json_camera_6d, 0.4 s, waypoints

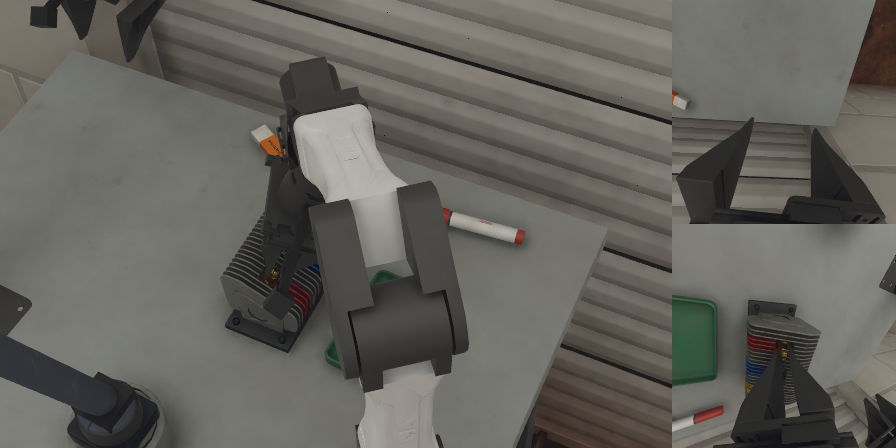R -64 50 1186, -31 42 85, -95 -23 -23, 12. L -285 -225 1382, 6 61 79, -83 -42 38, 75. Camera 1052, -7 -60 -79
{"right": {"position": [-0.064, 0.050, 1.186], "rotation": [-0.097, 0.879, -0.467, -0.946, -0.227, -0.232], "gripper": 0.012}, "left": {"position": [-0.285, -0.225, 1.382], "rotation": [-0.562, 0.675, -0.479, -0.825, -0.417, 0.380], "gripper": 0.075}}

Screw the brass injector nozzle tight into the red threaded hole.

{"right": {"position": [-0.064, 0.050, 1.186], "rotation": [-0.745, 0.443, -0.499, -0.586, -0.792, 0.170], "gripper": 0.011}, "left": {"position": [-0.285, -0.225, 1.382], "rotation": [-0.562, 0.674, -0.479, -0.825, -0.418, 0.380], "gripper": 0.075}}
